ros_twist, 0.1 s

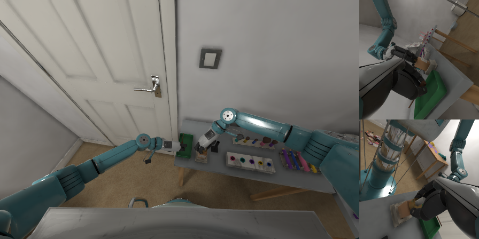R 386 -122 102, 0 -1 -100, -45 89 0, 23, tips 15 28 124, 22 67 126, 4 64 126. L 412 -4 55, 33 -43 -84, 16 90 -40, 9, tips 15 -33 124, 21 -57 125, 4 -57 125. Base. Camera 119 1 677, 63 1 -78, 1 -100 0

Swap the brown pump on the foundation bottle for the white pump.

right_twist: {linear: {x: 0.000, y: 0.000, z: 0.000}, angular: {x: -0.06, y: 0.04, z: -1.81}}
right_gripper: {position: 0.008}
right_thumb: {thumb_x: 0.000, thumb_y: 0.000, thumb_z: 0.000}
right_index: {index_x: 0.000, index_y: 0.000, index_z: 0.000}
right_middle: {middle_x: 0.000, middle_y: 0.000, middle_z: 0.000}
left_twist: {linear: {x: 0.000, y: 0.000, z: 0.000}, angular: {x: 0.00, y: 0.00, z: 0.00}}
left_gripper: {position: 0.000}
left_thumb: {thumb_x: 0.000, thumb_y: 0.000, thumb_z: 0.000}
left_index: {index_x: 0.000, index_y: 0.000, index_z: 0.000}
left_middle: {middle_x: 0.000, middle_y: 0.000, middle_z: 0.000}
cmd_vel: {linear: {x: 0.000, y: 0.000}, angular: {z: 0.00}}
